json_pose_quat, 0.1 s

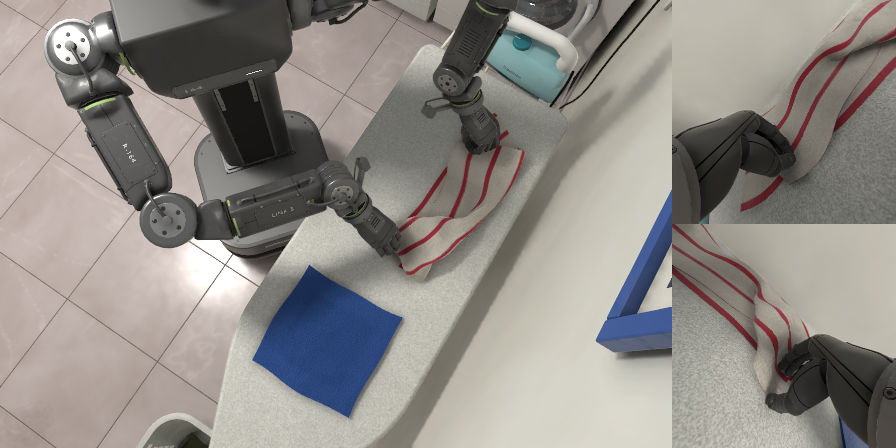R 451 205 893, 2 2 -100, 80 59 3, 34, tips 13 16 104, 18 63 105, 4 62 105, -11 63 102, -23 65 92. L 325 455 892, 1 1 -100, -88 -47 -1, 0, tips 15 -37 103, 17 -45 102, 4 -38 98, -11 -64 102, -24 -66 92. Camera 693 37 2003, -25 8 -96, 31 95 -1
{"right": {"position": [0.451, 0.205, 0.893], "rotation": [0.004, 0.450, 0.893, 0.014], "gripper": 0.034, "thumb": [0.013, 0.016, 0.104], "index": [0.018, 0.063, 0.105], "middle": [0.004, 0.062, 0.105], "ring": [-0.011, 0.063, 0.102], "little": [-0.023, 0.065, 0.092]}, "left": {"position": [0.325, 0.455, 0.892], "rotation": [0.006, -0.857, 0.516, -0.002], "gripper": 0.000, "thumb": [0.015, -0.037, 0.103], "index": [0.017, -0.045, 0.102], "middle": [0.004, -0.038, 0.098], "ring": [-0.011, -0.064, 0.102], "little": [-0.024, -0.066, 0.092]}}

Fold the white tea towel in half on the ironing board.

{"right": {"position": [0.450, 0.205, 0.891], "rotation": [0.002, 0.450, 0.893, 0.011], "middle": [0.004, 0.063, 0.106], "little": [-0.023, 0.066, 0.092]}, "left": {"position": [0.325, 0.455, 0.891], "rotation": [0.005, -0.857, 0.516, -0.001], "thumb": [0.016, -0.041, 0.101], "index": [0.017, -0.037, 0.099], "middle": [0.004, -0.037, 0.097], "little": [-0.023, -0.067, 0.092]}}
